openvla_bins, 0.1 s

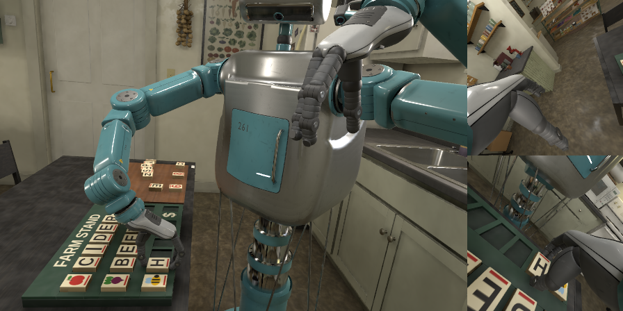R -176 249 701, -8 96 27, 99 5 13, 50, tips 16 14 124, 21 79 125, 4 79 126. L 113 -33 348, -9 96 27, 73 -12 68, 96, tips 15 12 123, 21 -106 124, 4 -106 125. Base. Camera 1234, 9 -96 -27

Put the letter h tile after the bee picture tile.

128 123 128 128 128 128 155 128 125 128 128 131 128 128 131 128 128 128 128 128 128 128 255 128 128 128 128 128 128 128 128 128 128 128 128
